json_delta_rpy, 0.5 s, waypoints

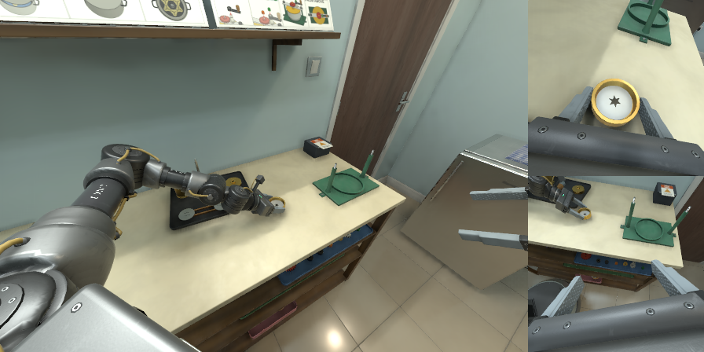R 535 -282 262, 41 63 -66, 91 -35 23, 110. L 613 188 27, 69 -44 -58, -54 -84 0, 73. Base. Camera 131 34 555, 73 31 -61, 39 -92 0

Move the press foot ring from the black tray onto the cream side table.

{"right": {"position": {"x": -0.5, "y": 0.2, "z": 0.3}}, "left": {"position": {"x": -0.3, "y": 0.2, "z": -7.9}, "rotation": {"roll": -0.1, "pitch": -0.1, "yaw": 0.1}, "grip": 0.57}}
